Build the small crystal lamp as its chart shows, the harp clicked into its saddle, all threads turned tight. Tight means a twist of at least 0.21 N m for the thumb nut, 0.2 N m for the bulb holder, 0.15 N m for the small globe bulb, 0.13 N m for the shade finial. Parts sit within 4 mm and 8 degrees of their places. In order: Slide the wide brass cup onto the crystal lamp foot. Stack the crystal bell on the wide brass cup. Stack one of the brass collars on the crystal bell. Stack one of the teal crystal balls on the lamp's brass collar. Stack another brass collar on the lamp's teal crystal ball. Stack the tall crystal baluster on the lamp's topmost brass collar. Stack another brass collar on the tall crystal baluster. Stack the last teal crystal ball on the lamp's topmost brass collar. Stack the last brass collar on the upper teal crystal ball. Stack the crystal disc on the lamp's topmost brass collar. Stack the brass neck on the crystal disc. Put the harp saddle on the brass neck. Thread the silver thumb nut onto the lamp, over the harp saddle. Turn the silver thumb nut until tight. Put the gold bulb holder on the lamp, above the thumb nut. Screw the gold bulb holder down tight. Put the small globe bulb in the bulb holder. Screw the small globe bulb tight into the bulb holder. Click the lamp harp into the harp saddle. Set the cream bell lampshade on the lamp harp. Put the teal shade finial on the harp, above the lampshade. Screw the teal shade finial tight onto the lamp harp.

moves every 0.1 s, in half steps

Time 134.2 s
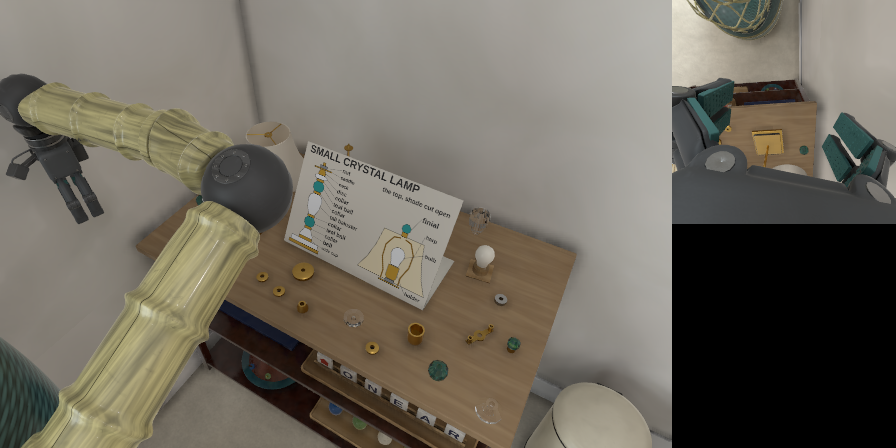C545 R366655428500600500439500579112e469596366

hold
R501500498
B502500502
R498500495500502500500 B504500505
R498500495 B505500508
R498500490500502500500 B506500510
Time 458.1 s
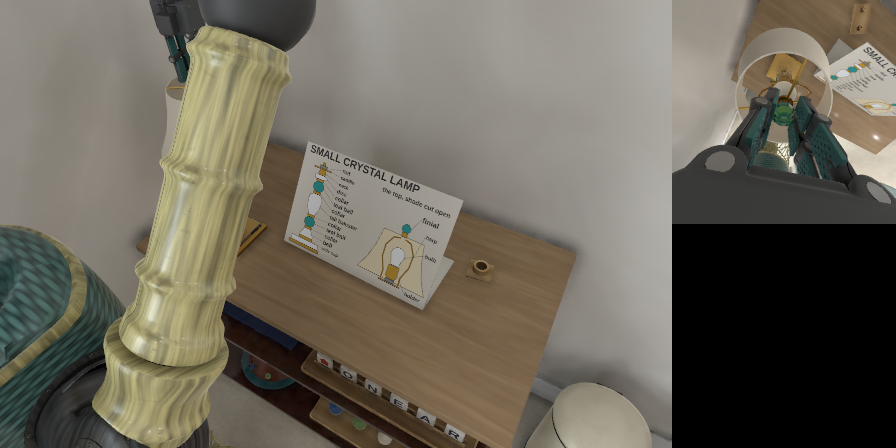C545 R423611478500600500594500467023e479539373

R500508500e515510507
hold
hold
R499508502
R499510502
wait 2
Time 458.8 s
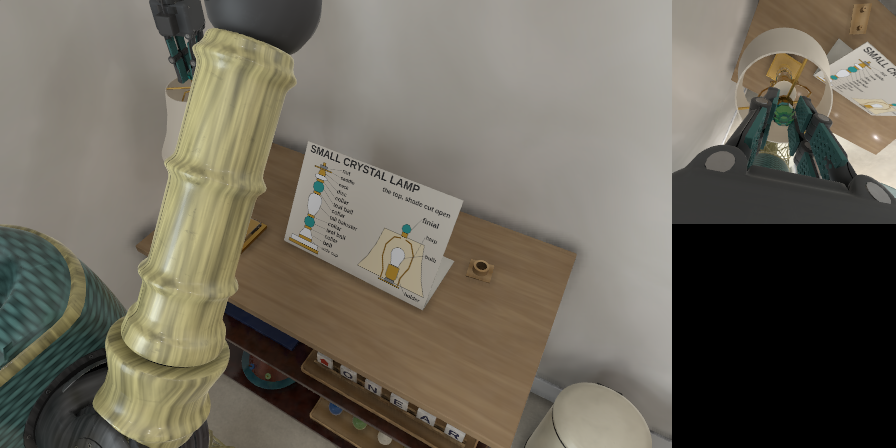C545 R423612478500600500594500467023e481540374

R501504503
R501498503
R499492502
R499486502
hold
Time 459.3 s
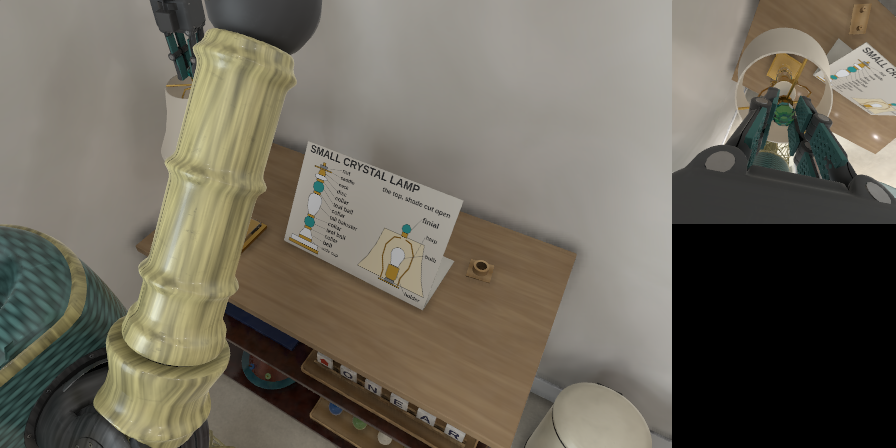C545 R423610479500600499594500467023e481540374

hold
hold
R500504500
R500508500
R499512502
R499510502
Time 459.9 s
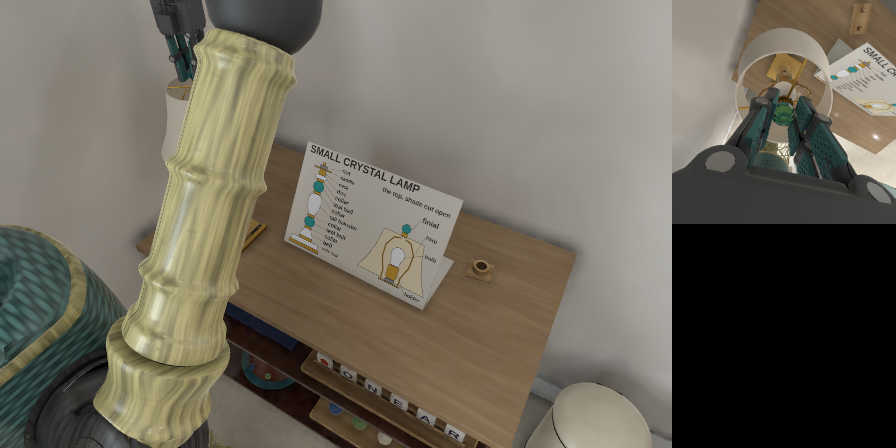C545 R423611479500600499594500467023e481540374

R497508501
hold
hold
R499508502
R500510500
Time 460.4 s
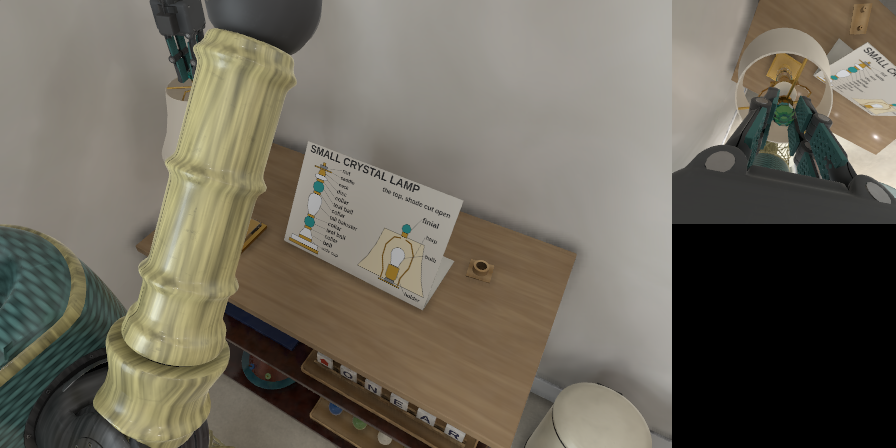C545 R423612479500600500594500467023e481540374

hold
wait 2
R499504502
R500498500
R498492499
R499486497
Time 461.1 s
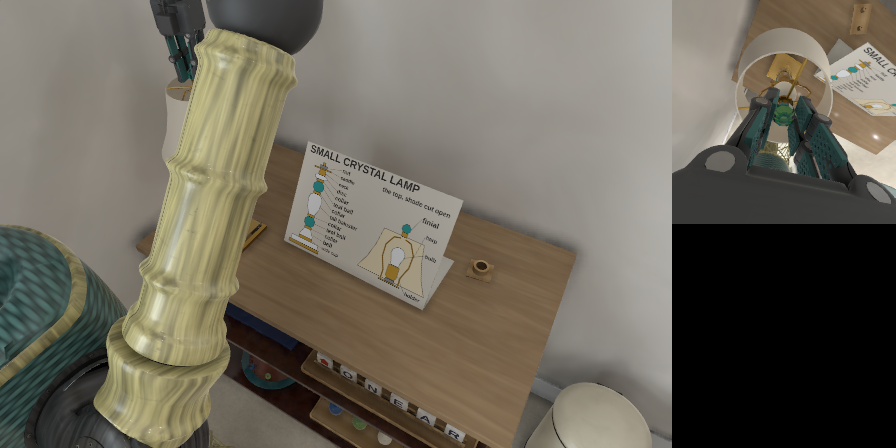C545 R423611478500600500594500467023e481540374

hold
hold
R500498500
hold
hold
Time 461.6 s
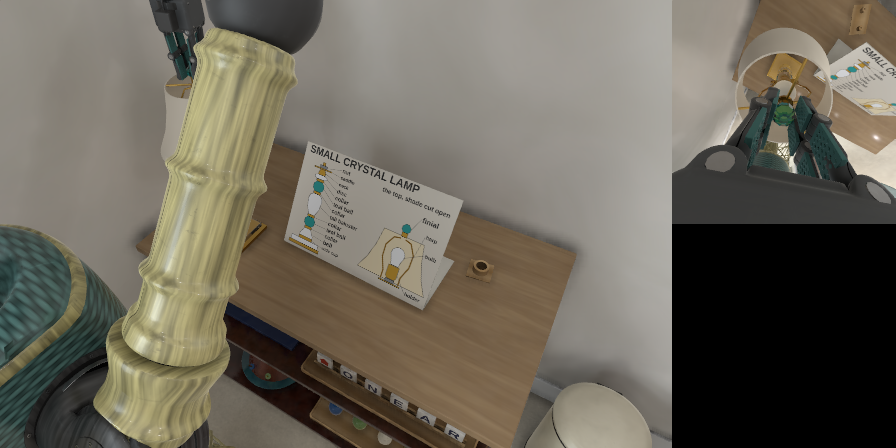C545 R423610478499600500594501467023e481540373

R498504499
R500510500
R500512500
R500510500
hold
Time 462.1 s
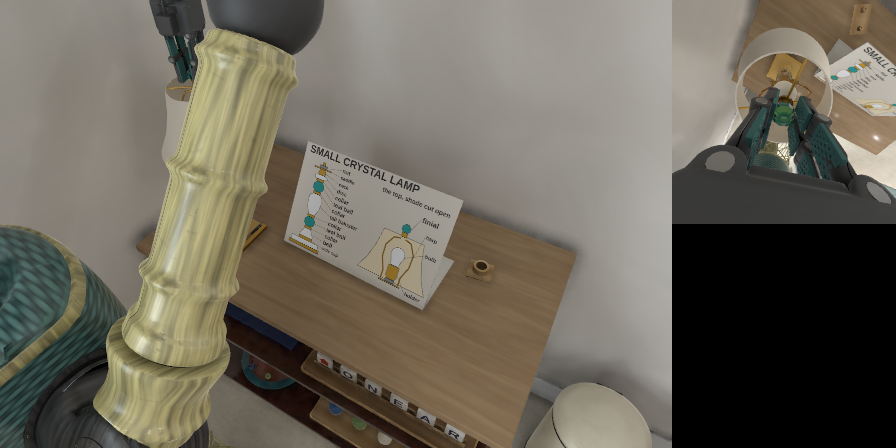C545 R423611478500600500594501467023e481540374

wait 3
R499504502
R499502502
R500500500
hold
hold
R499502502500500500514
hold
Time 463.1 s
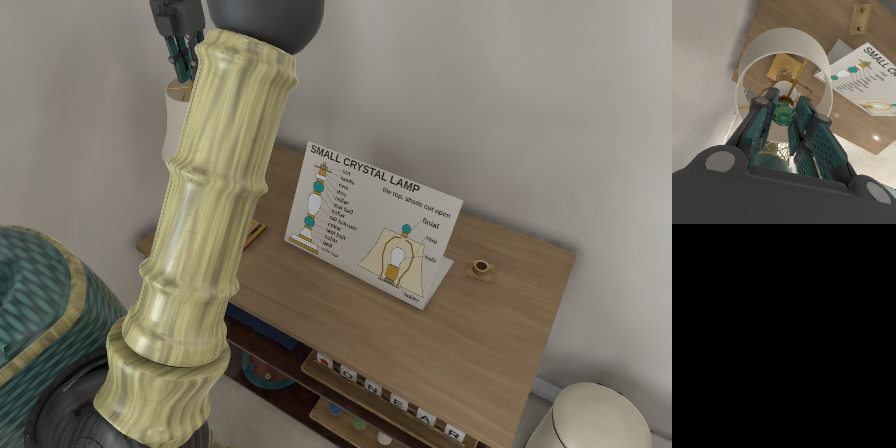C545 R423612478500600500594500467023e481540373

hold
hold
R499498497500476500500
R499498497500436500500
R502500501500408500500
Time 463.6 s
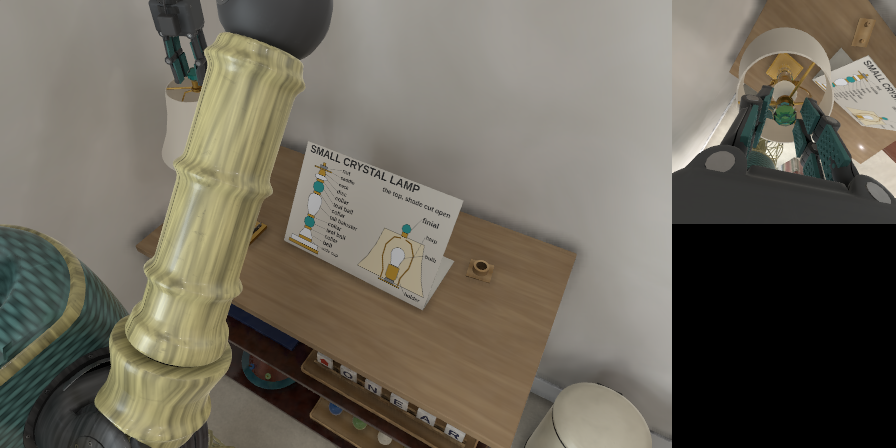C545 R423611478500600500598500481037e485543375

R501502503500398500500
R500500500500398500500e537542525
R498500499501398498500
R498498499501396498500
R500500500500398500500
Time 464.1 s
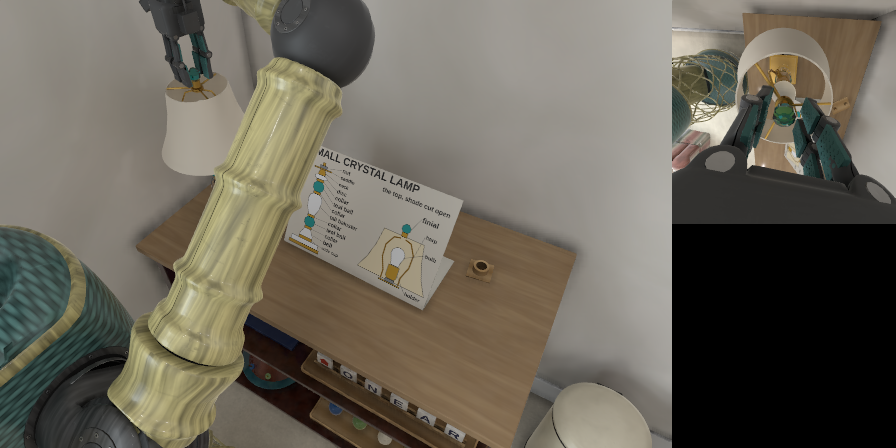C545 R423611478500600500572500570037e496555382

R502502501500398500500
R500502500500398500500
R498500499500398500500
R497500501500398500500
R500500500500398500500
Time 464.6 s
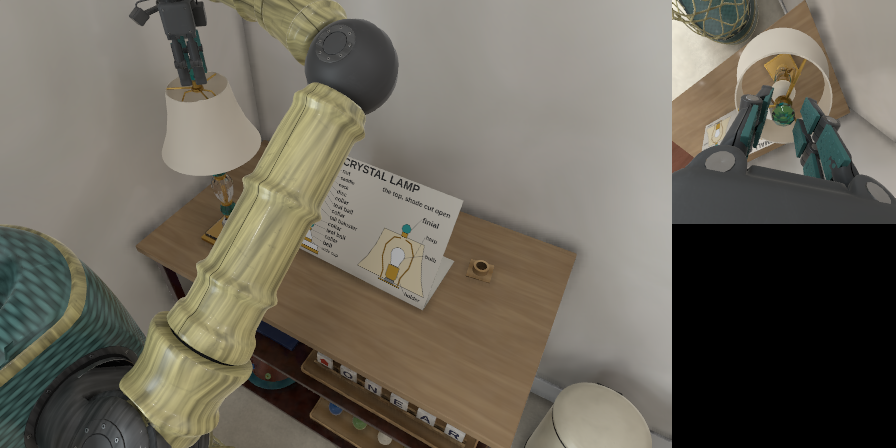C545 R423612478499600500473499596037e503568389

R500500500501398498500
R500500500501396498500
R498502499500396500500
R500502500500398500500
R500500500501398498500
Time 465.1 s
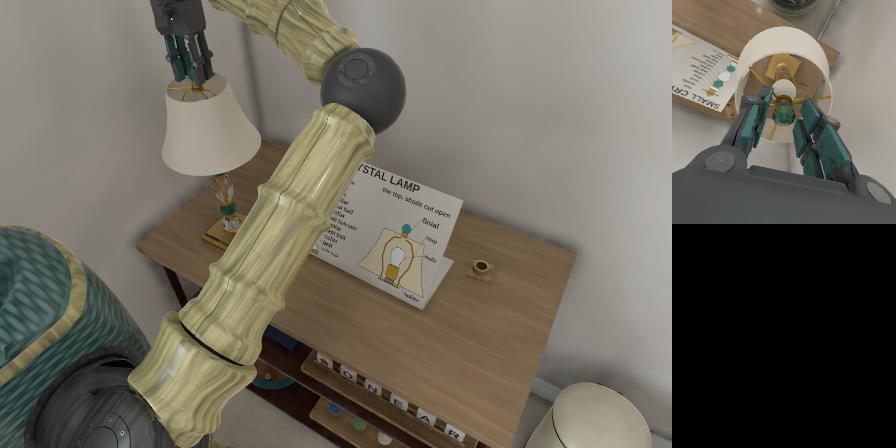C545 R423612478499600500405499531037e507580395

R498500499501398498500
R498500499501398498500
R500500500500422500500
R500500500500462500500
hold
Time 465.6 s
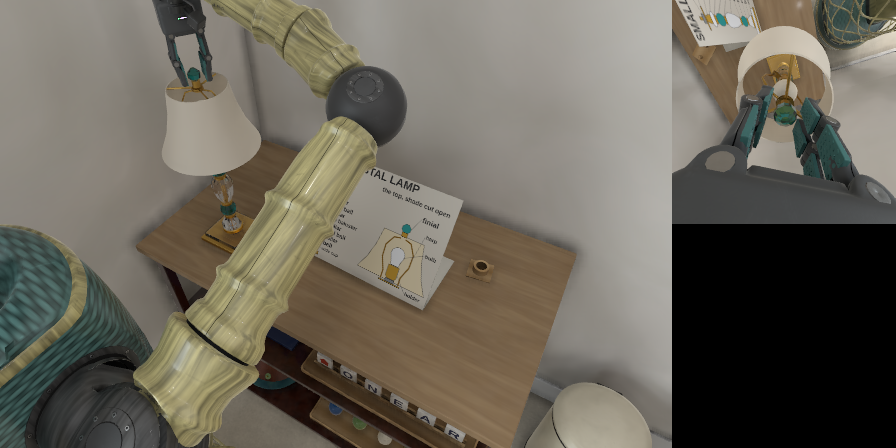C545 R423612478499600500409499459037e508587399

hold
R498500499498502499487
hold
R499500502500500500500
hold
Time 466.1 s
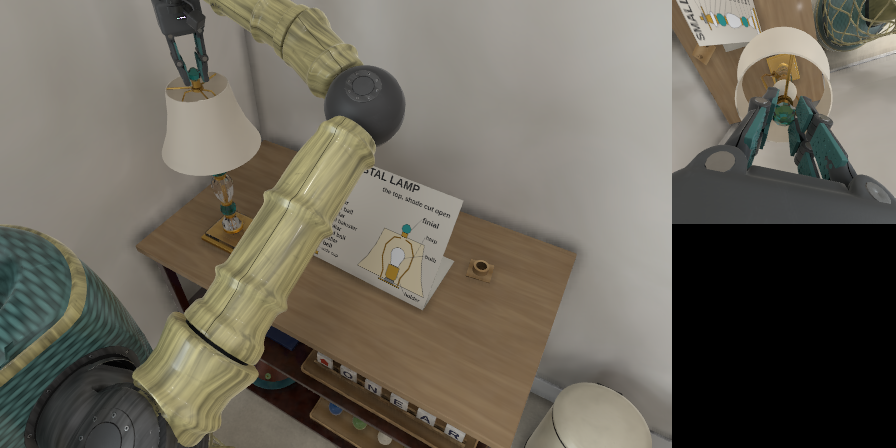C545 R423611478500600500409499458025e508587399

R500500500500524500490
R500500500500566500490
R500500500500592500500
R500500500500602500500
R500502500500602500500
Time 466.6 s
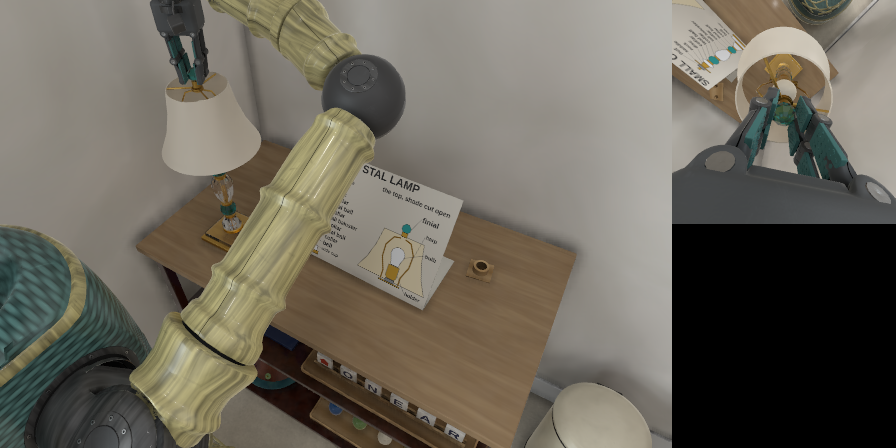C545 R423612478500600500402500518023e507580396

R500502500500602500500
R499502502500602500500
R499502502499604502500
R500502500499604502500
R500502500500602500500
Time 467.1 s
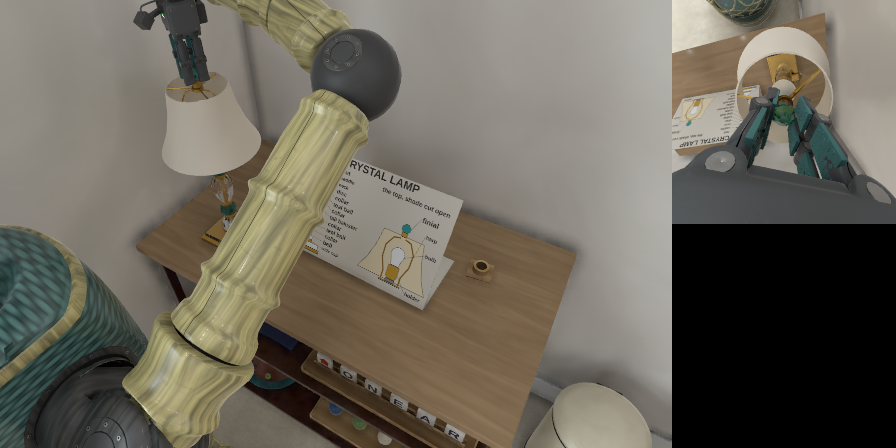C545 R423612478500600500460500592023e504569390

R499502502500602500500
R497502501499602502500
R497504501499602502500
R499504502500604500500e470450473
R499504502500602500500
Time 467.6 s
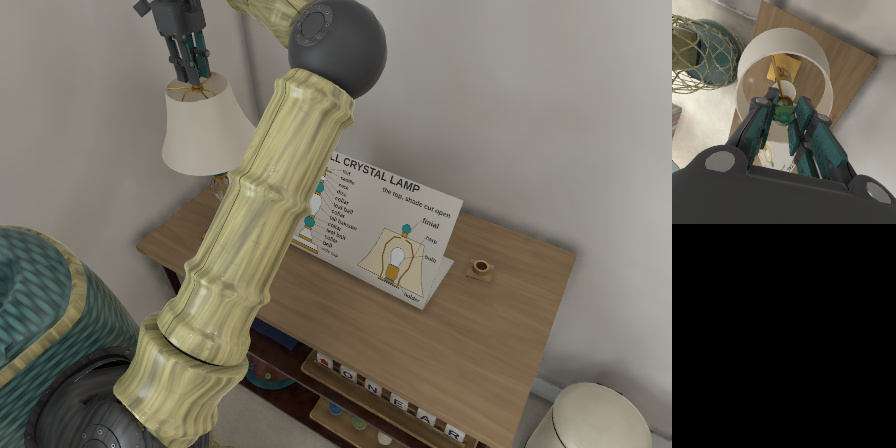C545 R423612478499600500554500584023e497557384

R497504501498602499500
R499504502498602499500
R499504502500602500500
R497504501500602500500
R497504501498602499500e449454472
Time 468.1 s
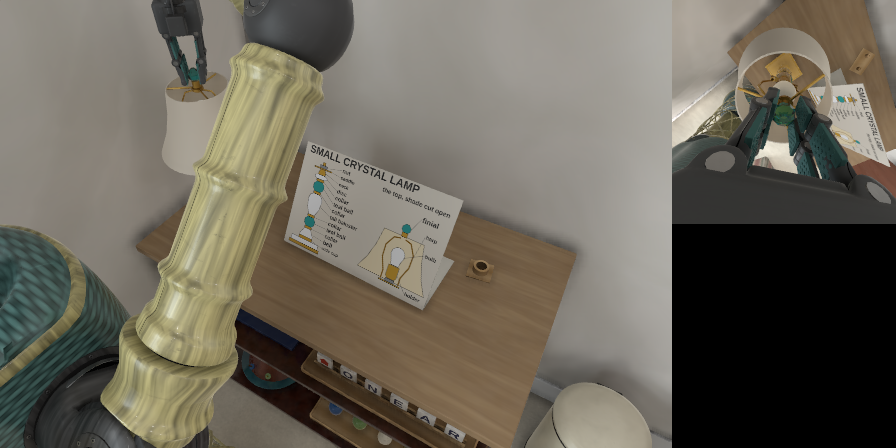C545 R423612478500600500600500503023e487545377

R499504502500580500500
R499504502500538500500
hold
hold
hold
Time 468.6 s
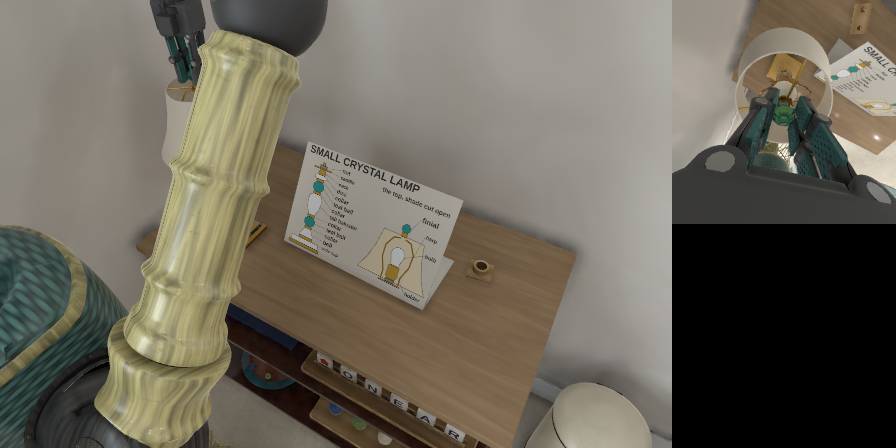C545 R423612478499600500594501467023e482540374

R499500502500500500500
hold
hold
hold
R500500500500500500500
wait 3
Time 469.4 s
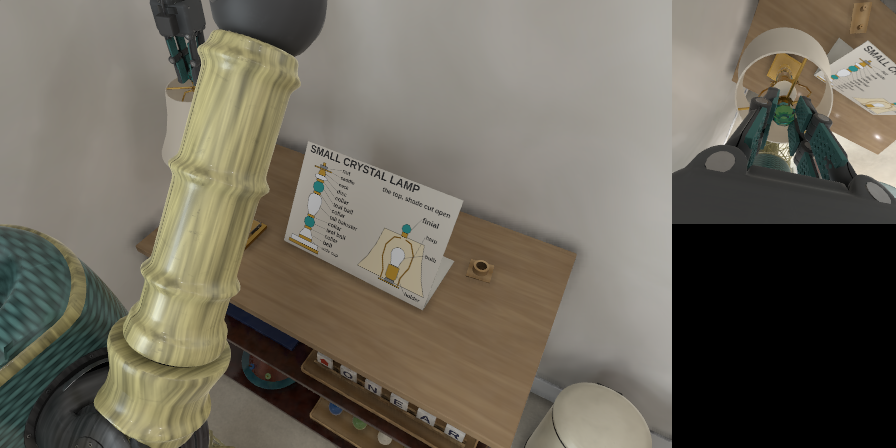C545 R423612478499600500594501466023e482540374

R500500500500500500514
hold
hold
hold
R497500501500488500500
